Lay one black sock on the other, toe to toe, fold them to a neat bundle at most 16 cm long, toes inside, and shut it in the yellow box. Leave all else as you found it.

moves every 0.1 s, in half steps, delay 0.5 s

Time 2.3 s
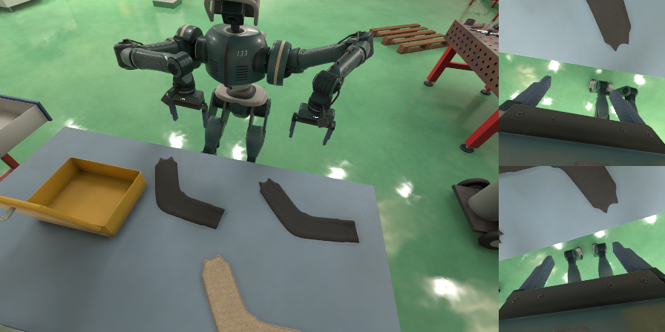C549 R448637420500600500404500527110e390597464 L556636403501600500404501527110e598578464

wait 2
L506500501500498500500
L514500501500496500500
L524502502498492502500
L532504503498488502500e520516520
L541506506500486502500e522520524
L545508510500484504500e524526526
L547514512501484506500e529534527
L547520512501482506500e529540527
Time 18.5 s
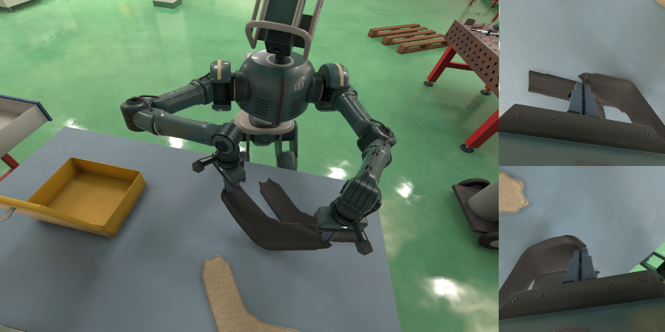C549 R493651357500600500443500582002e424605386 L563651316500600500400500503003e601613379

R546548558 L544546551e569528538
R535556550 L534556548e559532540
R526560542 L526562542e544532532
R522560535 L522560535
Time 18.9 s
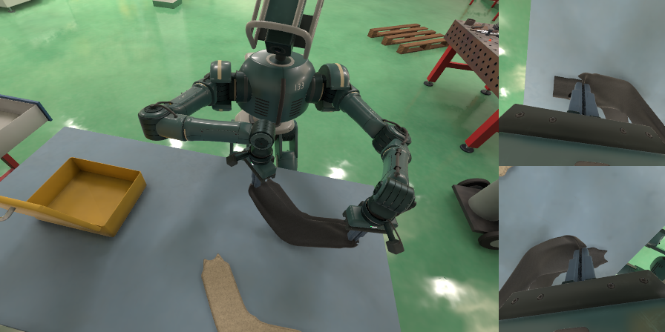C549 R513653366499600500448500586002e440603377 L582653321500600500400500510003e618616384

R518556530 L518554530
R517550526 L517550526
R514546523 L515546520
R511540520 L514540518
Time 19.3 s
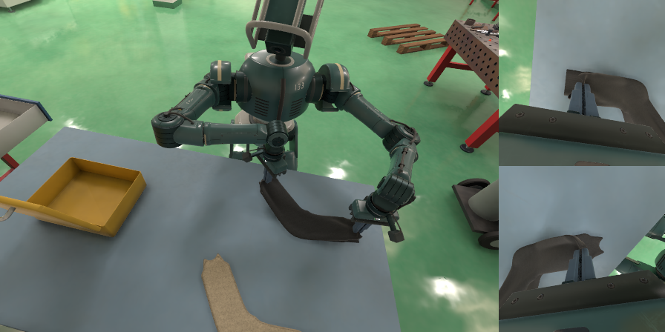C549 R521664376499600500450500586002e447607373 L590664331500600500401500511003e630623392

R506524511 L508526512
hold
hold
R500500500
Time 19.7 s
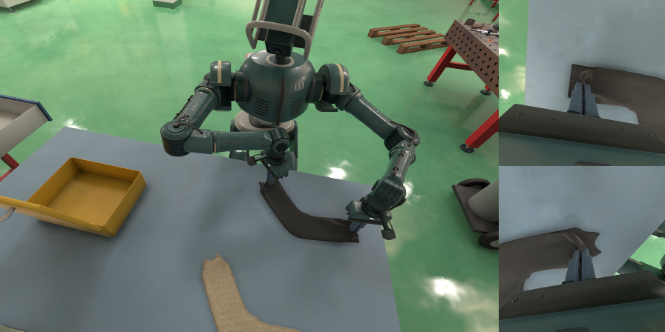C549 R525676383499600500449500586002e451613372 L594676337499600500401499511003e636628398

hold
hold
L499498498
R499498498
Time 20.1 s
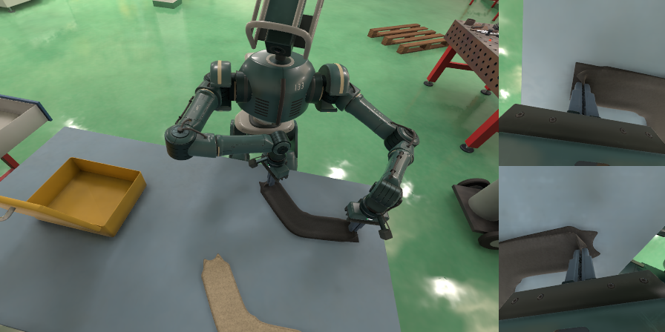C549 R526678384500600500449500586002e452615372 L594678338500600500401499511003e637630399

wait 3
R497500505 L504500501
R495502512500500500510 L510500499499500498510
R494502515 L515502499
R492502515500500500521 L516502499500500500523
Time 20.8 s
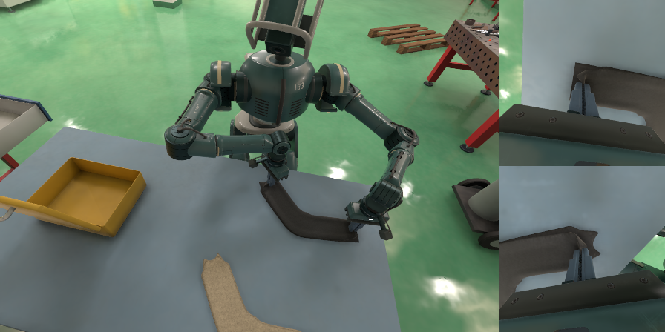C549 R526678384500600500449500586002e452615372 L594678338499600500401499511003e637629399

R489500516 L523502499
R486502521500500500511 L528500497500500500512
R483502526 L532500496
R485500526499500498505 L535498493501500502506
R492486507494500496500 L547480489500500506500
